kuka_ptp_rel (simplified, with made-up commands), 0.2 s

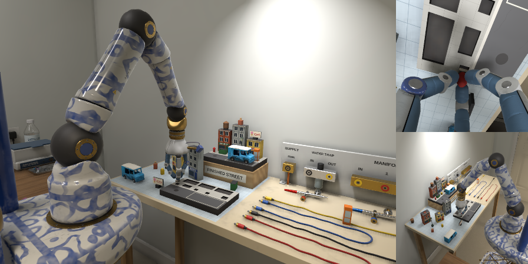R joints 7 26 16 119 -11 35 -154, 456 52 858, 2 1 -100, -99 17 -1, 10, tips 0 -13 147, 12 6 147, -10 6 147. Torso joints 502. Base. Camera -205 -575 1206, 77 61 -19, 62 -78 1

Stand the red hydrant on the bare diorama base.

PTP_REL {A1 -0.13, A2 0.26, A3 -0.10, A4 -0.08, A5 -0.27, A6 -0.12, A7 0.02}
GRIP(0.0)
